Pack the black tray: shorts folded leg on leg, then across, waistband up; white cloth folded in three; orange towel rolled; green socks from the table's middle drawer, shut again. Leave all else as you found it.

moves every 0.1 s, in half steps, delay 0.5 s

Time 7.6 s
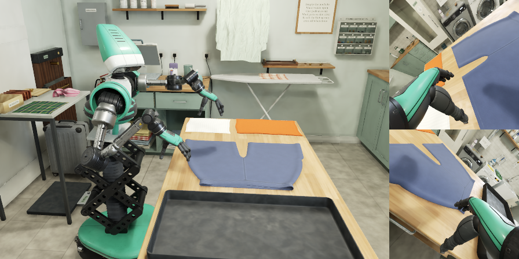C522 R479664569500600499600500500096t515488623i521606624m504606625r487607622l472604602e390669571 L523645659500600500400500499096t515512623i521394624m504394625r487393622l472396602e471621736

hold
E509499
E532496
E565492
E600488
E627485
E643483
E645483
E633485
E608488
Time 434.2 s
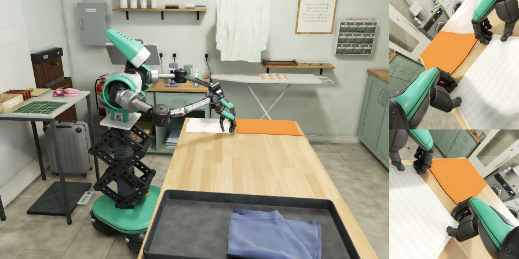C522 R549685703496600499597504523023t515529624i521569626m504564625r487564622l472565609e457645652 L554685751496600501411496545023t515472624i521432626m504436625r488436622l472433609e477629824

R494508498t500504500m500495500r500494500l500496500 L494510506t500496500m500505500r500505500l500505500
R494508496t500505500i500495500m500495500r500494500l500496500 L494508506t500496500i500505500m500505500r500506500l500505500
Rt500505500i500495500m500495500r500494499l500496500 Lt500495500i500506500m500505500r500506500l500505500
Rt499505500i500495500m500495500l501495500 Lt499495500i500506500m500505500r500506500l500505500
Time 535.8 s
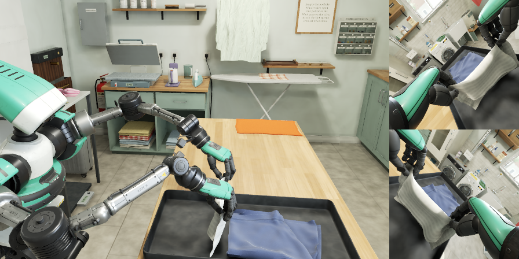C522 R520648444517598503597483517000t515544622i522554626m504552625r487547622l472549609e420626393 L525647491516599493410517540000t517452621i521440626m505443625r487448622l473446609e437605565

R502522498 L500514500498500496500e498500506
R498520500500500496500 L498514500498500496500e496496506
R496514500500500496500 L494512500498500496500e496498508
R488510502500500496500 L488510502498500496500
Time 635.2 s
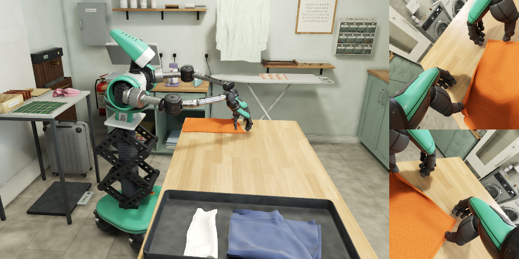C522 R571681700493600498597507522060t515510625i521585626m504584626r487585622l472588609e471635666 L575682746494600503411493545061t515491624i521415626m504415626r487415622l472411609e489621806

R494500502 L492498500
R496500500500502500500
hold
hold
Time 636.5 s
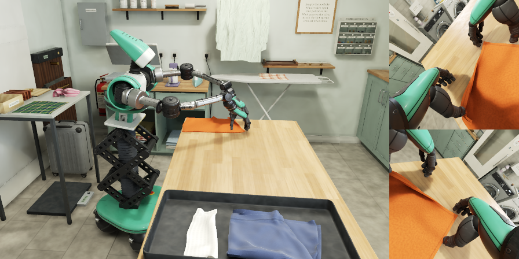C522 R567681701495600499598505520072t515503624i521590626m504590626r487590622l472592608e469636661 L572680746496600502410495544072t515497624i521410626m504410625r487410622l473411609e488618810

L512482500
L508486500
L506488498
hold
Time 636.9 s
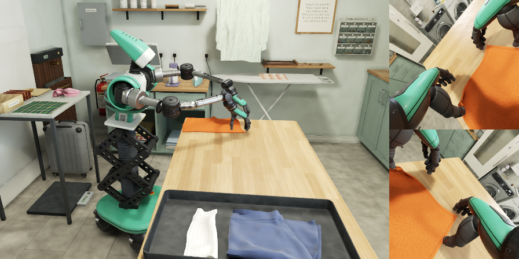C522 R568681701495600499598505520072t515503624i521590626m504590626r487590622l472592608e469636661 L574677746496600502410495544072t515497624i521410626m504410625r487410622l473411609e488618808

hold
hold
R500500506500498500500 L490500504t500496500i500502500m500503500r500502500l499501500
R500500512 L478502509500504500500t500491500i500508500m500508500r500508500l499506500
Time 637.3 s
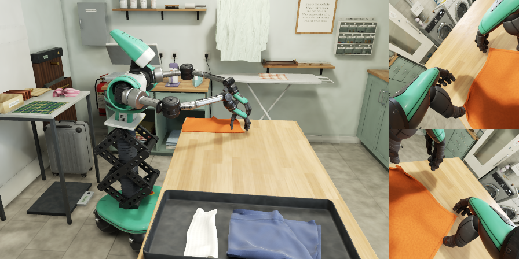C522 R568681701495600499598505520072t515503624i521590626m504590626r487590622l472592608e469636661 L577674746496600502410495544072t515497624i521410626m504410625r487410622l473411609e489618805

R500500516500496498500 L470506511500508500500t500488500i500511500m500512500r500511500l499508500
R500498516500496498500 L470512511500508498500t500499500i500506500m500506500r500506500l500503499
R500500512502496500500 L478518507500508498500t501492500i500503500r500504500l500501499
R500502506502496500500 L488524502t500499500i500502500m500502500r500502500
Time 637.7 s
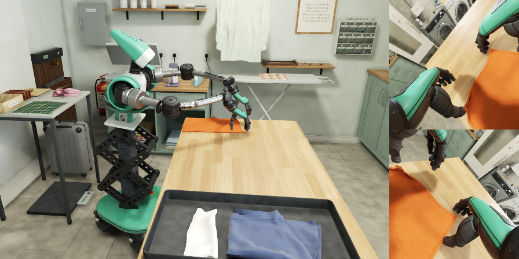C522 R568681701495600499598505521072t515503624i521590626m504590626r487590622l472592608e470636661 L576674745496600502410495544071t515496624i521410626m504410625r487410622l473412610e489617806

R500504500 L496524500t500496500i500504500m500503500r500503500l500502500e500508502
R500504498 L500520500t500494499i500505499m500503499l500501500e502502496
Re500494498 L500510500t501482497i500510499m500506499
Lt500498500i500502500m500501500
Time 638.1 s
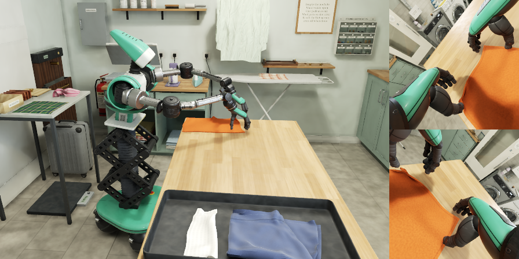C522 R568681704496600499597504523072t515503624i521590626m504590626r487590622l472592608e470636663 L571676748497600502413497549054t515488624i521419626m504419625r487419622l472419609e487617813

Lt500505501i500497501
hold
hold
R500502500 L500502500
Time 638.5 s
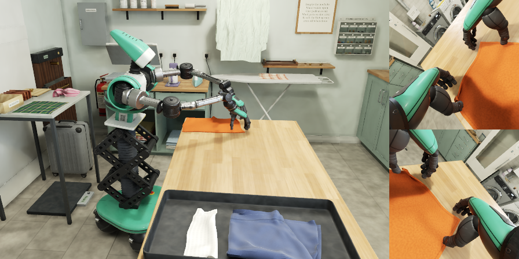C522 R568683704496600499597504524072t515503624i521590626m504590626r487590622l472592608e470637663 L570680748497600502413496550039t515478624i521425625m504423625r487422622l472420609e488618813

R500504500 L500506500
R500508500 L500508500
R500510500 L498510500
R500510500 L498510500
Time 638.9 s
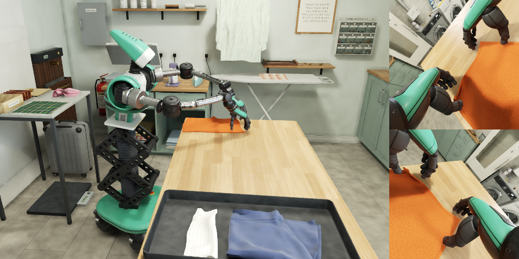C522 R568682704496600499597504524072t515503624i521590626m504590626r487590622l472592608e470636663 L570680748497600502413496550045t515483624i521423626m504423625r487422622l472420609e487618813

R500510500 L500510500
R498508500 L500508500
R498506500 L500506500
Rm500501500
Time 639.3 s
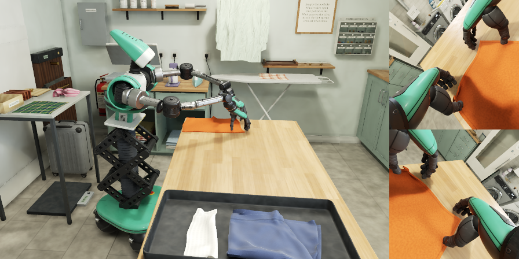C522 R568684704496600499597504524072t515503624i521590626m504590626r487590622l472592608e470637663 L571682748497600502413496550045t515483625i521423626m504423625r487422622l472420609e488618813

hold
hold
Rt500505500i500495500m500494500r500495500l500495501 Lt500495500i500507500m500505500r500506500l500505500
Rt500511500i500489500m500489500r500489500l500489501
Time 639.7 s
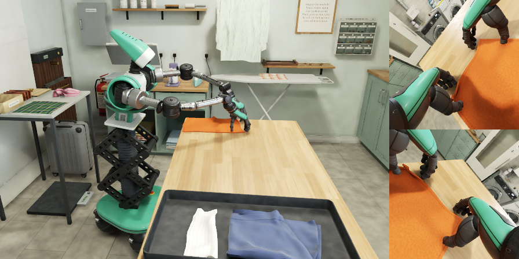C522 R568685704496600499597504524072t515503624i521590626m504590625r487590622l472592608e470637663 L570684748497600502413496550045t515483625i521423626m504423625r487422622l472420609e488619813

Rt500512500i500489500m500488500r500489500l500488501 Lt500495500i500507500m500505500r500506500l500505500
Rt500511500i500488500m500488500r500488500l500489500 Lt500495500i500507500m500505500r500506500l500505500
Rt500511500i500489500m500495500r500495500l500496500 Li500507500m500505500r500506500l500505500
Ri500495500m500495500r500495500l500496500 Lt500496500i500507500m500505500r500506500l500505500
R500506500t500503500i500495500 Lt500495500i500507499m500505500r500506500l500505500
Rt501500500i500499500m500501500r500497500 Lt500495500i500507499m500505500r500506500l500505500
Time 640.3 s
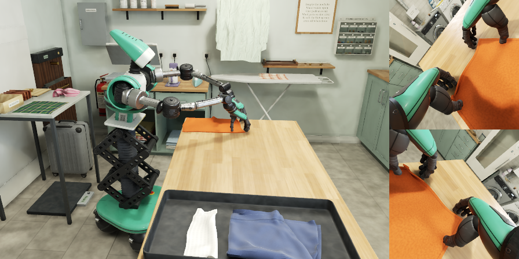C522 R568685704497600499597503524060t515509624i521585625m504583625r487583622l472584609e470637663 L570684748497600502413496550036t515479625i521429626m504427625r487427622l472425609e488619813

Rt501511498i500492499m500497499r500494500l500495500 Lt499495500i500506500m500505500r500506500l500505500
Rt502522495i500487497m500494498 Lt499495500i500505500m500505500r500506500l500505500
Rt502524494i500486497m500493499l500496500 Lt500494500i500505500m500505500r500506500l500505500
Rt501514497m500495500r500496500l500496500 Lt500494500i500506500m500505500r500506499l500505500
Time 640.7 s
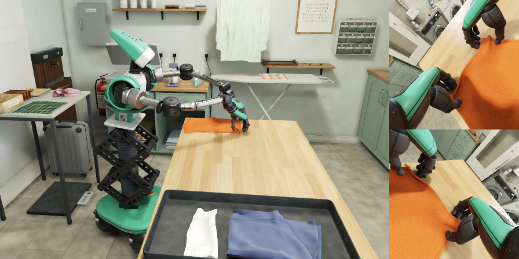C522 R568685704496600499597504524041t514519625i521575626m504574625r487575622l472576609e470637663 L570684748497600502413496550025t516475625i521437626m504433625r487434622l472430609e488619813

Rt500501501i500498501r500495500l500495500 Lt500494500i500506500m500505500r500506499l501505500
Rt499496502i500500501m500498501r500495500l500495500 Lt500494500i500507499m500505500r500506500l501505500
Rt499495502r500496500l500495500 Lt500493499i500506498m500505500r500505500l500505500
Rt499495502i500500501m500498501r500496500l500496500 Lt500492499m500505500r500505500l500505500
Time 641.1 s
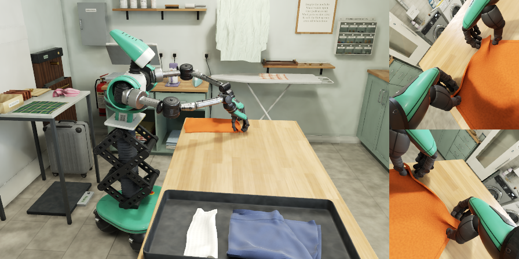C522 R568685704496600499597504524028t515527623i521568625m504571624r487569622l472572609e470637663 L570684748497600502413496550014t515470625i521443626m504439625r487441622l472436609e488619813

Rt499494502 Lt500494499i500503499m500506499l500505500
Rl500498500 Lt500497499i500503499m500506499l500505500
Rm500499500r500498500l500498500 Lt501484495i499509497m500504498l500504500
Rm500499500r500498500l500498500 Lt502472489i498515494m500506496
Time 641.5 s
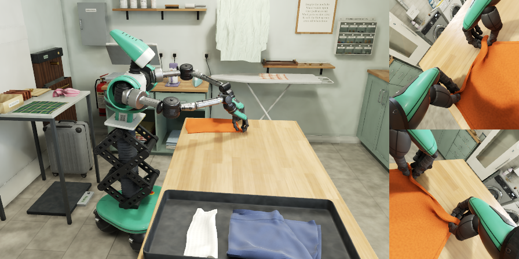C522 R568685704496600499597504524013t516536622i521562624m504566625r487563622l472566610e470638663 L570684748497600502413496550002t515464625i521449626m504446626r487449622l473443609e488619813

Lt504463482i497520491m501508495
Lm501509495
Rt500496501
Li497520491
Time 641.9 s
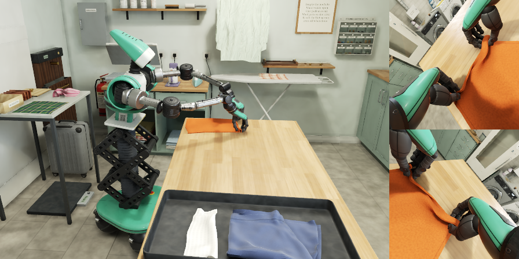C522 R568685704496600499597504524015t515533623i521562625m504564625r487560622l472562610e470637663 L570684748497600502413496549000t515463626i522448626m504450626r487453622l472449609e488619813

hold
hold
hold
hold
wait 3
